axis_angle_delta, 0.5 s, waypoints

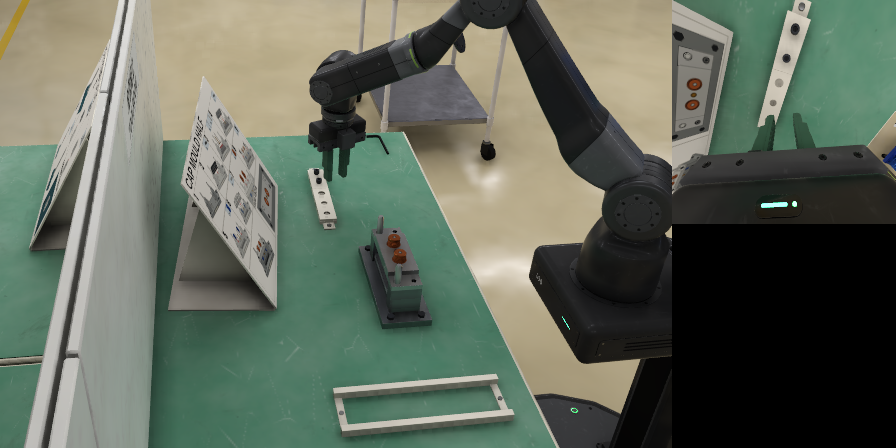R 529 -362 86, 0 0 -100, -92 -38 0, 26. Base. Camera 797 1026 917, -16 -81 -56, -99 17 4

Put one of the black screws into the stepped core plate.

position: 1.9 -7.8 -3.2; rotation: -0.02 0.00 1.00 6.6
base: 0.0 0.0 0.0
